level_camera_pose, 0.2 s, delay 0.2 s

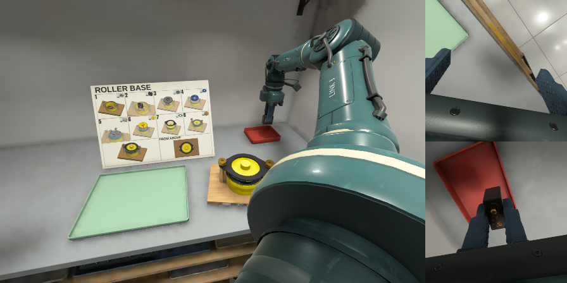R 233 330 650, 0 100 -1, 8 -1 -100, 19. L -372 171 116, 0 100 0, -67 0 -74, 110. Base. Head -48 35. Camera 448, 0 57 82, 100 0 0
R558582412500600499508499400019 L407543279500600500433500426110 B500500500 E500500

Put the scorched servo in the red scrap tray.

R558582412500600499508499400000 B497464514
